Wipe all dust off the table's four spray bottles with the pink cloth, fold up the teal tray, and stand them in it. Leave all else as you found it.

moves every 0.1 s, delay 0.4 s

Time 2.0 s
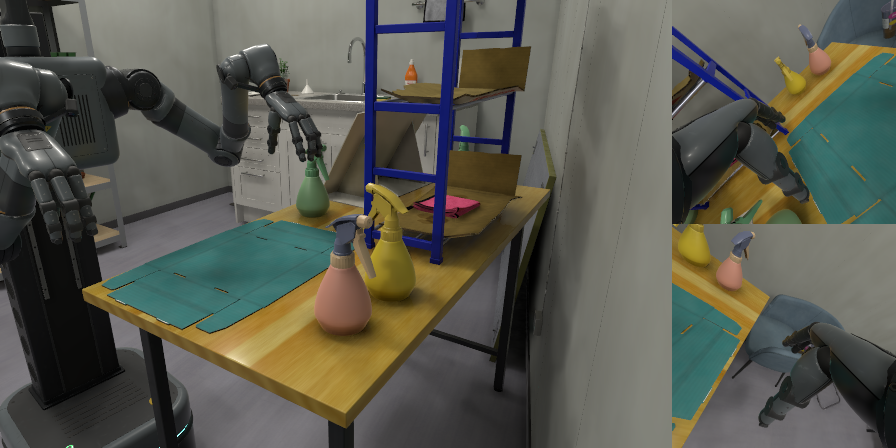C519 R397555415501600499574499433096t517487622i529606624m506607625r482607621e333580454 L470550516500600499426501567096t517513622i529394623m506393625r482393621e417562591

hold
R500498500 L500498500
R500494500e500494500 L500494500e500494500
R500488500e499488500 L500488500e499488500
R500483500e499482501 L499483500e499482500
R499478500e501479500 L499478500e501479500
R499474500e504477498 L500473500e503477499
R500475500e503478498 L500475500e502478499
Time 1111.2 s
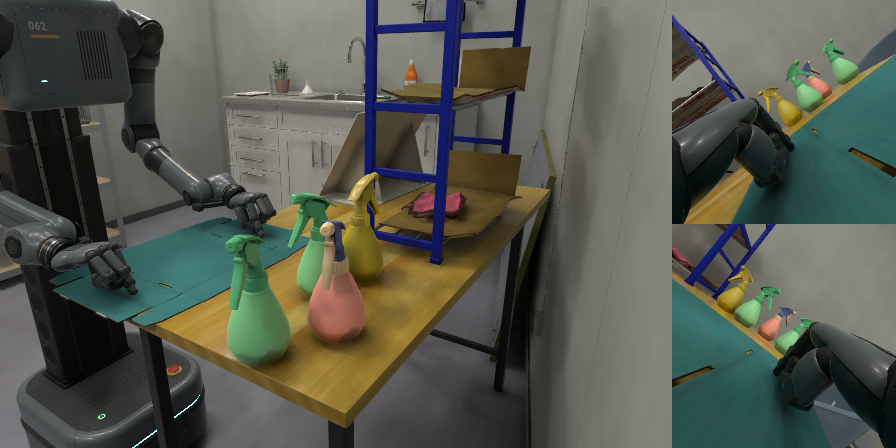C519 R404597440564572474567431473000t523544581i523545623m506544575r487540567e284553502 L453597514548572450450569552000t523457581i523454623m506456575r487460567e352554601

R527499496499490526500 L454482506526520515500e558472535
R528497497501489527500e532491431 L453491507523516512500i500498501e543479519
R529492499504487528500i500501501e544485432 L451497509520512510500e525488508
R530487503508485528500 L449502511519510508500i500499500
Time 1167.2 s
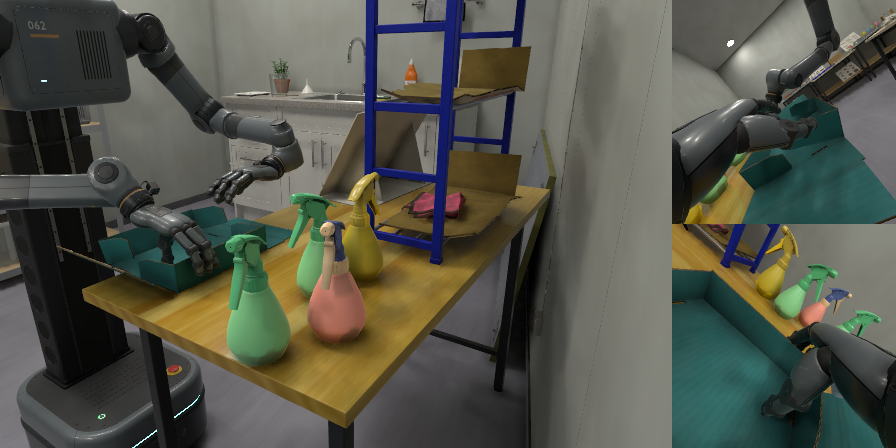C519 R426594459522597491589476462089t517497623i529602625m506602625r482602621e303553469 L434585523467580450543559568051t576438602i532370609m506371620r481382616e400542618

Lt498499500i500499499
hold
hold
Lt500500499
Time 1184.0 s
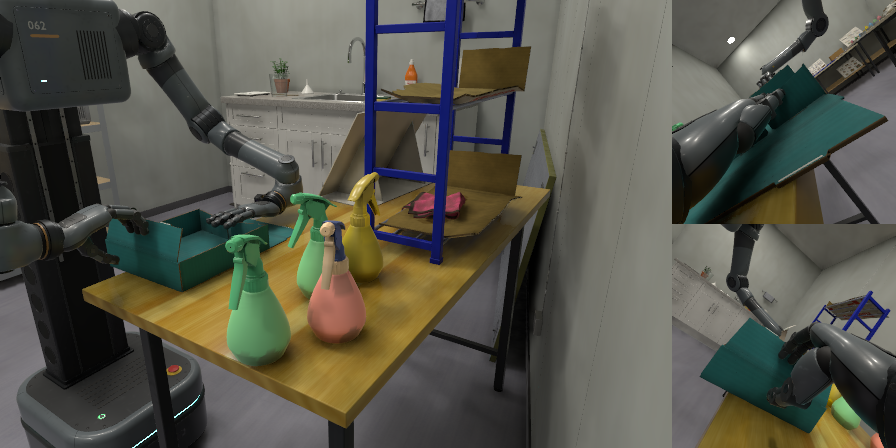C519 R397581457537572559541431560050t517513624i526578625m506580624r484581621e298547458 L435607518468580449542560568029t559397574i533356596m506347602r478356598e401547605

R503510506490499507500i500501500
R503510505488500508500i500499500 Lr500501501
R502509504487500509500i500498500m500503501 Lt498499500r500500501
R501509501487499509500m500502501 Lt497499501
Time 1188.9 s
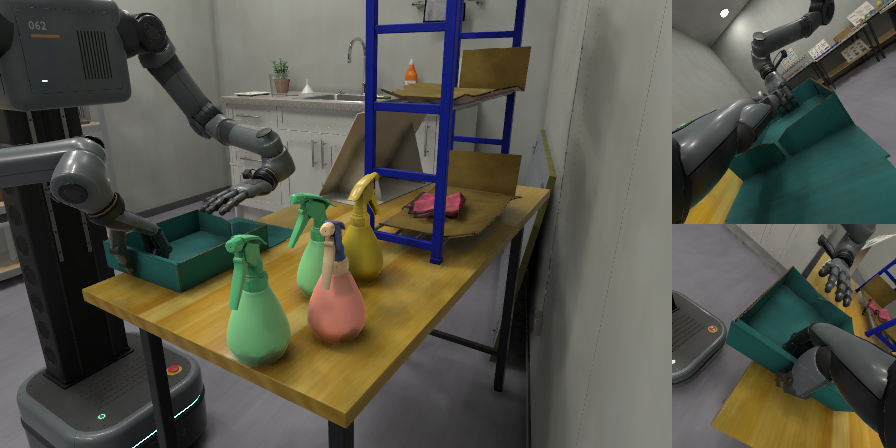C519 R399596461494600494555508583020t517540620i526576624m506577624r485576621e303543451 L433592512477589460536546581027t557396574i533359598m506347601r478356597e399544614

L492480476515488494500t501500500
Ri499482496m500492499r500496499 L495487485510492496500
L498494493
hold
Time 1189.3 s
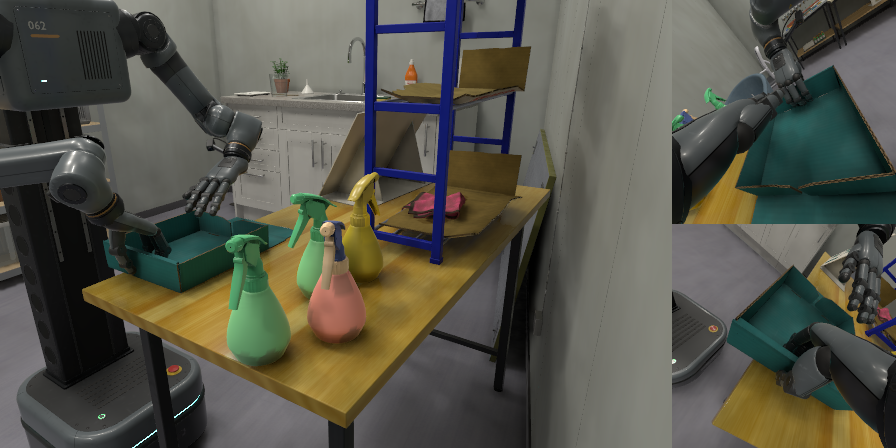C519 R399596461494600494555508583016t518542620i526574624m506575623r485575620e303543451 L428581500493599486518515597028t558397574i533358597m506347601r478356597e404543612

Rt504521489i499483495m500493498r500496500
Lt498499500
Rt503519490i499483495m500493498r500496500
Rt503517492r500496499
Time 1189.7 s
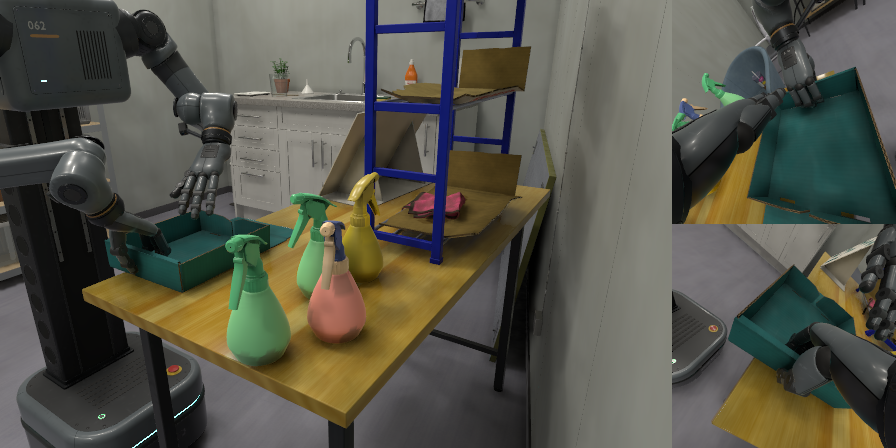C519 R399596460494600494555508583011t518545619i526571624m506573624r485573620e303543451 L426575493500600501506499600029t560397574i533358597m506347601r478356597e408544602

Rr500496499 L499500501t500501500
Rr500496499 Lt501501500
Rt504518490i499483495m500493498 Lt499500500
hold
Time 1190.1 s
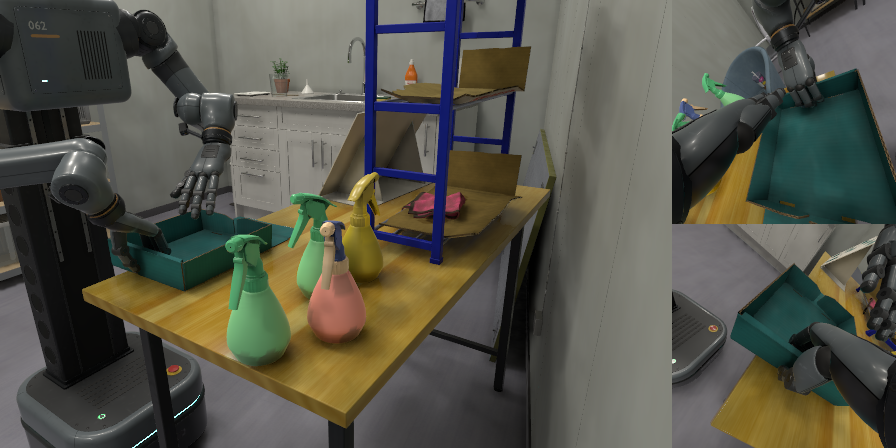C519 R399596461494600494555508583005t518548618i526569623m506570623r485570620e303543451 L426575493500600500506500600028t560397574i533358597m506347601r478356597e407544602

hold
Lt502501501i500501501
Lt517516510i499508509m500505505r500502502
Lt522544528i498520519m500515514r501509509
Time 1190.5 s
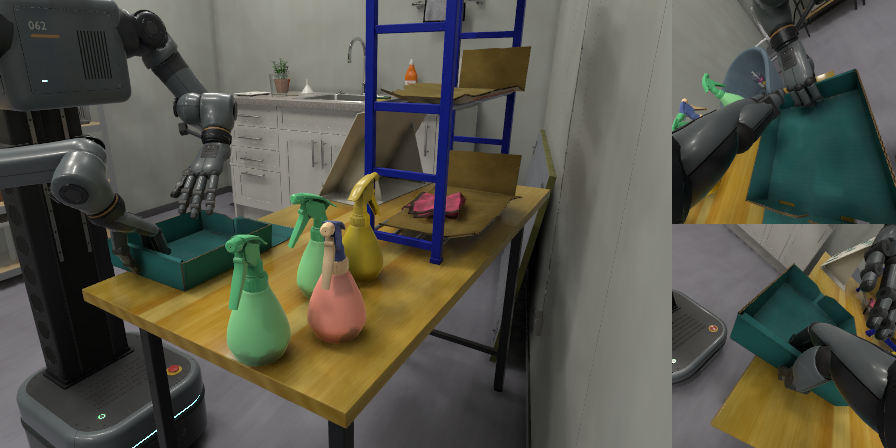C519 R399596461494600494555509583004t518548619i526569624m506570623r485570620e303543451 L426575494500600500506500600028t559397574i533358597m506347601r478356597e407544602

Lt503573543i497528522m500531520r502521517
Lt462589541i497527518m500534517r503526518
Lt440576522i498518509m500530509r502520512
Li499509504r502517507
Lt475522497r501511504
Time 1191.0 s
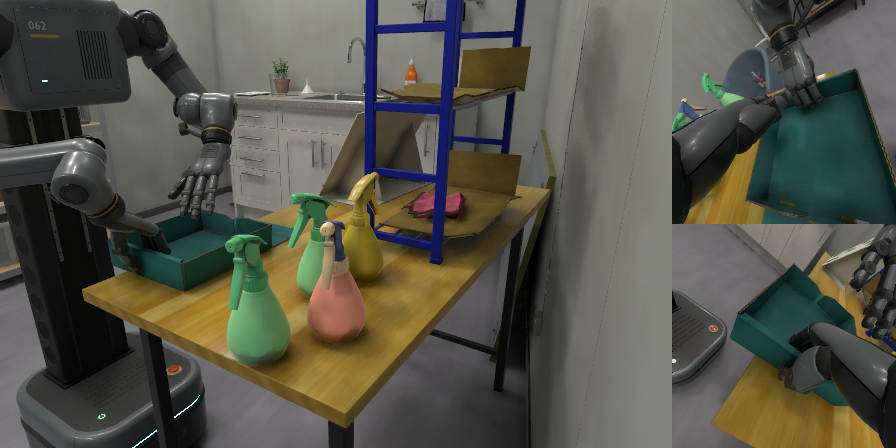C519 R399596461494600494555509583004t518548619i526569624m506570623r485570620e303543451 L426575494500600500506500600043t578423591i532370610m506357611r479361603e407544602

Lt491508498
Rt503518491r500496499
L499500499t498490501i499510501m500506500r501506500
L498502497t499486502i499511501m500511500r501511500
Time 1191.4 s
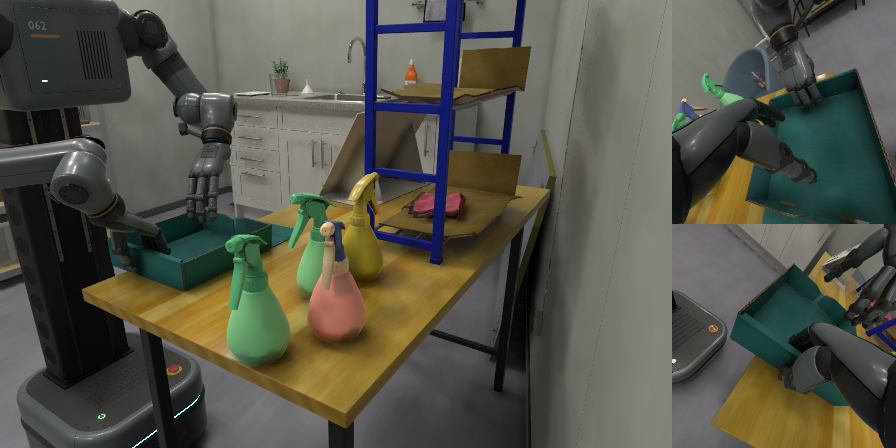C519 R399596461494600494555509583004t518548619i526569624m506570623r485570620e303543451 L426575494500600500506500600096t523508623i529393623m506392624r482389620e407544602

L498503496t500486501i499511500m500512500r501512500
L497504496i499511500m500512500r501512500
L497505497t500496500i499513500m500512500r501512500
L497506497i499506500m500512500r501512500
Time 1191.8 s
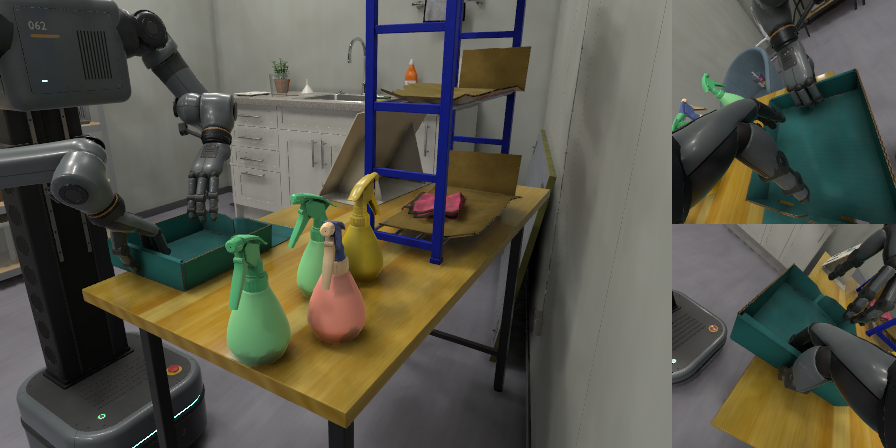C519 R399596461494600494555509583004t518548619i525568624m506569623r485570620e303543451 L426575493500600500506500600094t517509623i528400625m506396624r482397621e407544601

L498507496t499498498i499505500m500505500r500505500
L498508496t500492499i500503500m500505500r500504500
L497510496t500496500i500504500m500501500
L497512497t501485499i499510499m500506499
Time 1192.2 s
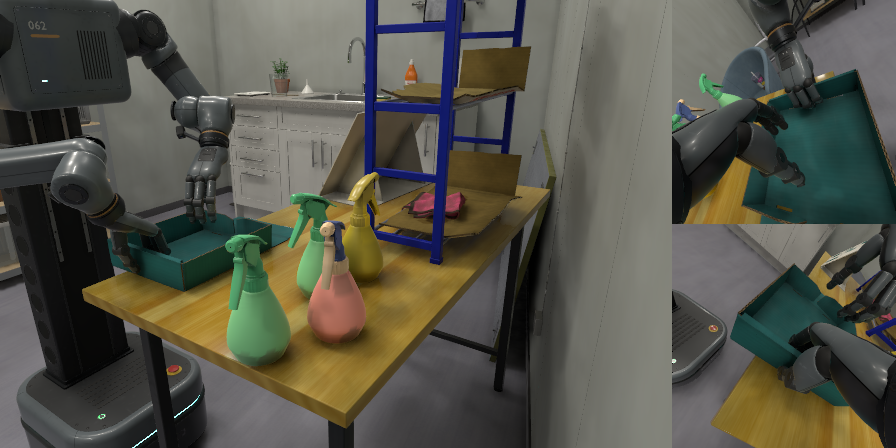C519 R399596461494600494555509583004t518548619i526568624m506570623r485570620e303543451 L425577492500600500506500600066t517496625i527415625m506412624r484412621e407545600

L497514497t500497500i500501500m500501500r500501500
L498516497t500491500i500503500m500503500
L498517498t499503501i500495501m500499501
L498517498t500503500
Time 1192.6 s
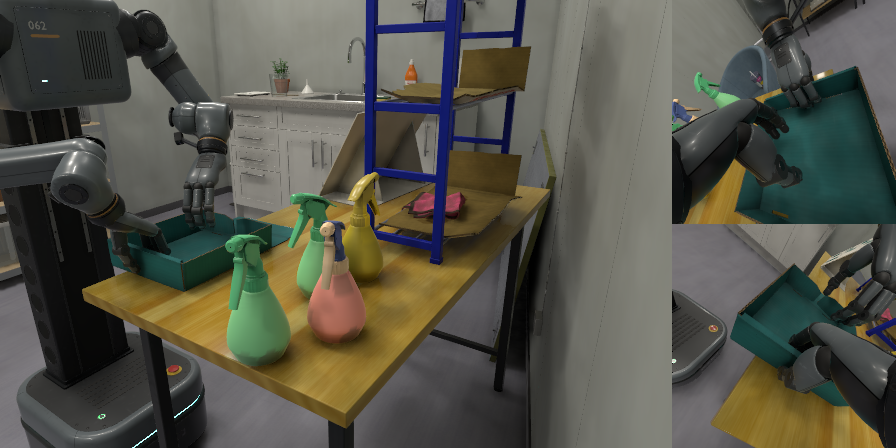C519 R399596461494600494555509583004t518548619i526568624m506570623r485570620e303543451 L424581490499600500506500600056t517491623i527419625m506418624r484418621e406546599

L498517499t500504500i500497500
L499516499
L500515500
L500512500
